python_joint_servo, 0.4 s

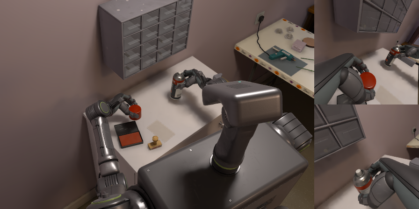R joints 16 30 93 29 -45 69, 752 -395 136, 54 60 -59, 74 -67 0, 55, tips 18 20 148, 24 92 149, 5 93 150, -15 87 145, -33 88 130. L joints 35 -10 75 36 -71 10, 694 -109 128, -24 -67 -70, -94 33 1, 55, tips 18 -20 148, 25 -92 149, 5 -93 149, -15 -86 144, -33 -89 130. Torso joints 872. Camera -179 347 1209, 57 -38 -73, -51 -86 5
right.servo_j([0.271, 0.521, 1.622, 0.502, -0.791, 1.197])
right.gripper.move(0.055)
right.move_thumb(0.018, 0.020, 0.148)
right.move_index(0.024, 0.092, 0.149)
right.move_middle(0.005, 0.093, 0.150)
right.move_ring(-0.015, 0.087, 0.145)
right.move_little(-0.033, 0.088, 0.130)
left.servo_j([0.615, -0.175, 1.312, 0.625, -1.233, 0.173])
left.gripper.move(0.055)
left.move_thumb(0.018, -0.020, 0.148)
left.move_index(0.025, -0.092, 0.149)
left.move_middle(0.005, -0.093, 0.149)
left.move_ring(-0.015, -0.086, 0.144)
left.move_little(-0.033, -0.089, 0.130)
torso.move(0.872)

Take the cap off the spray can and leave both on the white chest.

right.servo_j([0.336, 0.574, 1.409, 0.479, -0.695, 1.227])
right.gripper.move(0.040)
right.move_thumb(0.020, 0.041, 0.144)
right.move_index(0.024, 0.081, 0.147)
right.move_middle(0.005, 0.084, 0.147)
right.move_ring(-0.015, 0.084, 0.144)
right.move_little(-0.033, 0.089, 0.130)
left.servo_j([0.745, -0.199, 0.915, 0.612, -0.873, 0.154])
left.gripper.move(0.040)
left.move_thumb(0.018, -0.039, 0.145)
left.move_index(0.024, -0.080, 0.147)
left.move_middle(0.005, -0.085, 0.147)
left.move_ring(-0.015, -0.085, 0.144)
